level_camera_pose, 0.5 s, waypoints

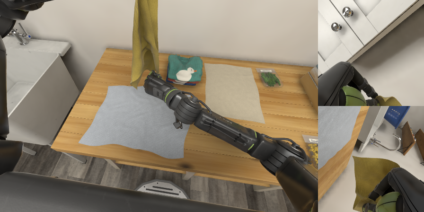R -10 424 424, 6 21 98, -100 1 6, 0, tips 15 39 125, 17 51 126, 7 45 63, -10 43 56, -22 42 51. L -39 113 421, -9 75 66, 12 66 -74, 0, tips 14 -37 125, 18 -50 125, 7 -45 64, -10 -43 57, -22 -42 51. Base. Head 8 56. Camera 1426, 0 83 56, 100 0 0
R498606356506521598400501506000t500500500i500500500m500500500r500500500l500500500 L490528355491575566512566426000t500500500i500500500m500500500r500500500l500500500 B500500500 E500500

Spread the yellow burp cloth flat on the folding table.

R503605354504529596400501504000t502521492i504481493m500500501 L488529356494575565509566425000t501487496i501511496m500500499l501501500 E499500
